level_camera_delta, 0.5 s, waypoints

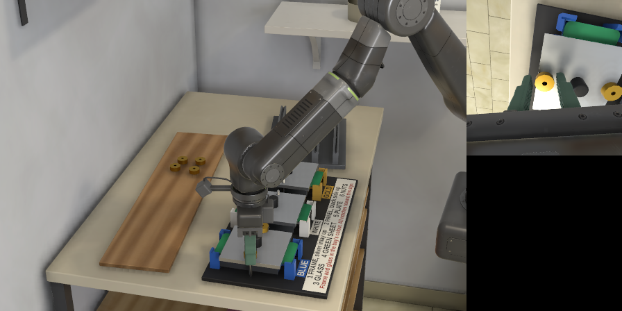R 14 881 1260, 0 100 0, 1 0 100, 34. Base. Camera 948, -1 47 88, 100 2 0

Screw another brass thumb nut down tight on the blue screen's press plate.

R500500500500478500466
